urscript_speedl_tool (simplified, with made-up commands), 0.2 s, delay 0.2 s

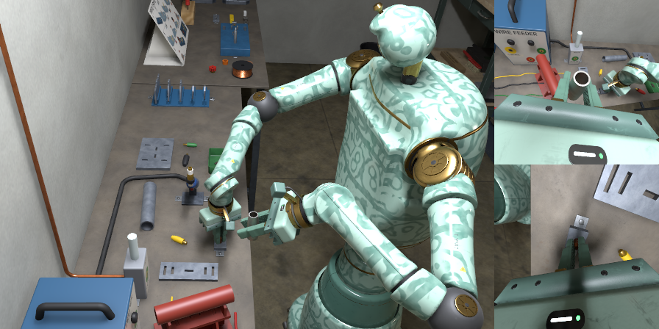R -24 1035 960, 0 100 0, -85 0 -53, 8. L 37 756 734, -80 57 19, 23 0 97, 24. Base. Camera 1067, 3 62 78, 100 -5 0

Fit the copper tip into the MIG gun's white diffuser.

right: speedl(in_tool([0.000, 0.002, -0.037, 0.00, 0.00, 0.00]), a=5)
right: rq_move(254)
left: speedl(in_tool([0.000, 0.000, 0.000, 0.00, 0.00, 0.00]), a=5)
left: rq_move(222)
set_base([0.000, 0.000, 0.00])
